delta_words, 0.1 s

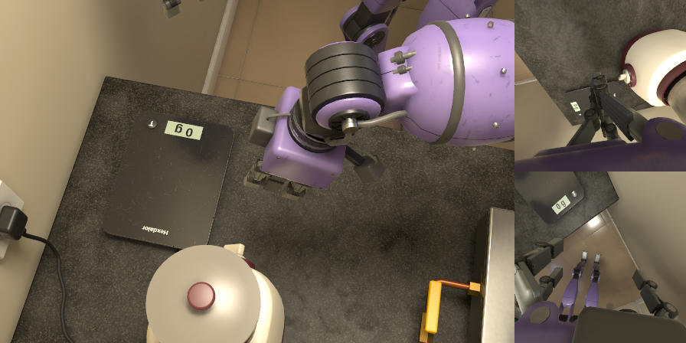R -144 730 625, 0 100 0, -54 0 84, 128. L 14 760 301, -26 97 -3, -19 -8 -98, 0. Camera 934, -1 92 39, 100 1 0

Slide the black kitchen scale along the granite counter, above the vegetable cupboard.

R right 0 L left 37 down 11 away 20 tipnear 4 cw 12 tipleft 4 open 1
